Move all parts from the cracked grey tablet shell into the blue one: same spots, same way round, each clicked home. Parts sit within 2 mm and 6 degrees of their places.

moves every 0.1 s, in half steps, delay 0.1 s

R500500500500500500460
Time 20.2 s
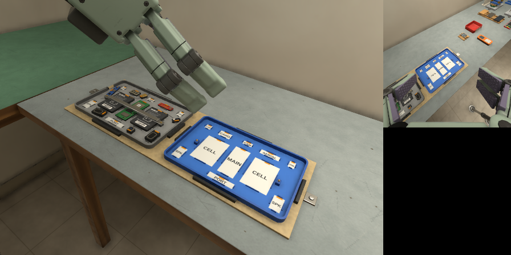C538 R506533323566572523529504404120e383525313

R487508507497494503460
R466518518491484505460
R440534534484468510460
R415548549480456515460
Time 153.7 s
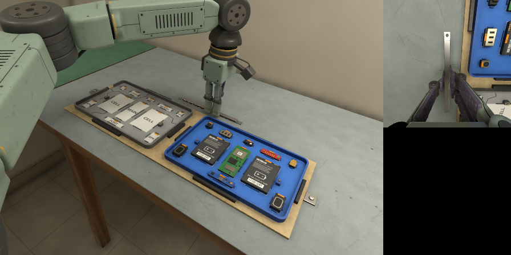C538 R525592392500600500446500416012e443539355

hold
hold
hold
R500486500
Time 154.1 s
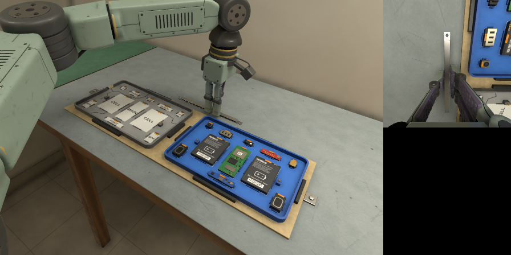C538 R525592392500600500446500416011e443539355

R500462500
R501450491
R505462477
R513472447
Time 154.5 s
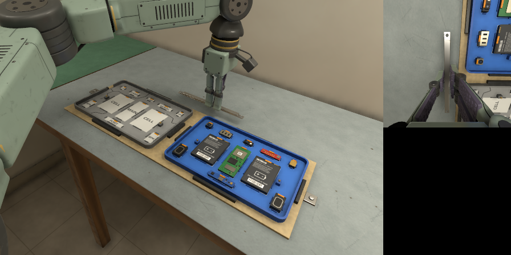C538 R525586391500600500446500416011e443536354

R523474409
R529476384
R530486373
R530500373
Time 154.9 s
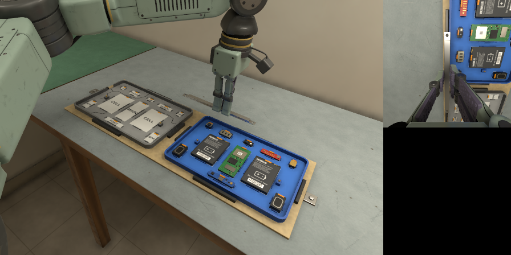C538 R529580374500600501446501416011e442532353

R530510375
R528518386497502499500
R522524412
R513522447
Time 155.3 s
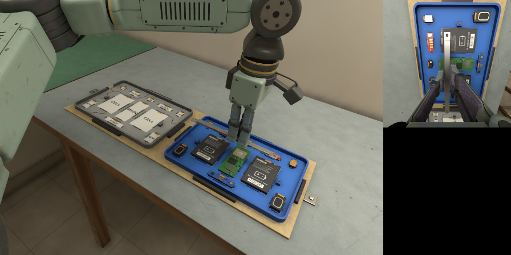C538 R535582348500600501446501416011e446530353

R507512478e510510503
Re505510502
hold
hold
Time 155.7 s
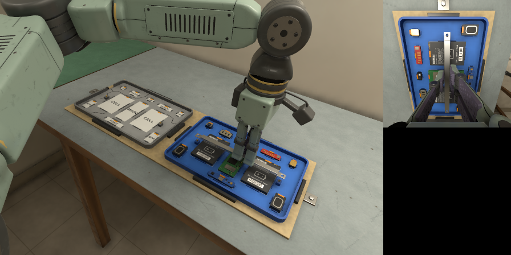C538 R537585341500600500446500416011e448531354

R498506501
R498512501
R498516501
R500518500
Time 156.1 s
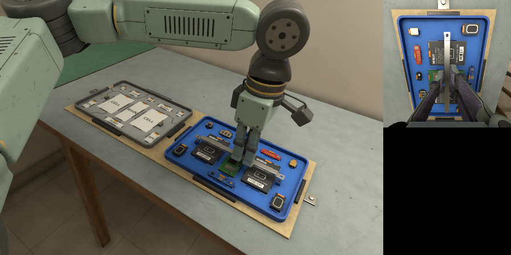C538 R537586342500600500446500416011e448532354

R500518500
R500520500500502500500
R500520500
R500524500
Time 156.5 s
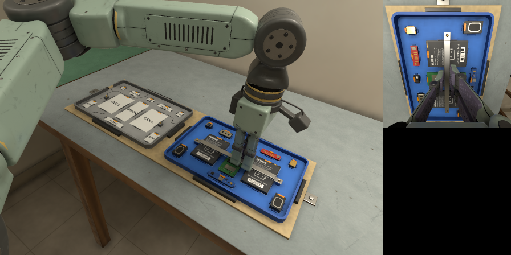C538 R537589342500600501445501416011e448533355

hold
hold
R500510500
R500498500
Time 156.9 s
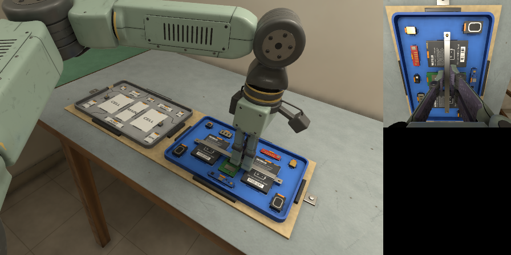C538 R537589342500600501445501416011e447533355

R500494500
R500490500
hold
hold
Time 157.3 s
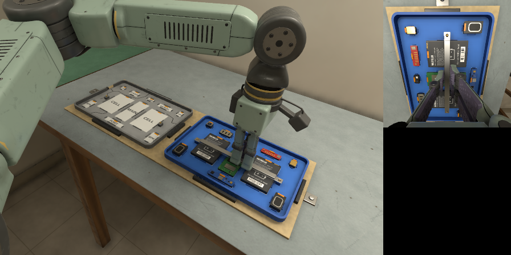C538 R537588342500600500445500417011e447533354

hold
R500502500
R500506500
hold
R500500500
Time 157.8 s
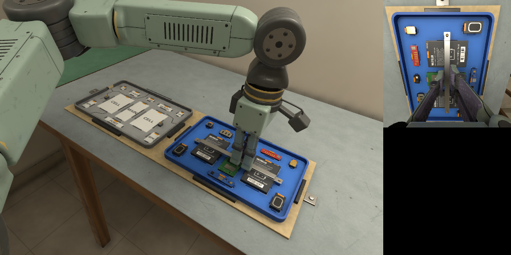C538 R537589342500600500445500417011e447533354

hold
hold
R500500500500500500533
hold
hold
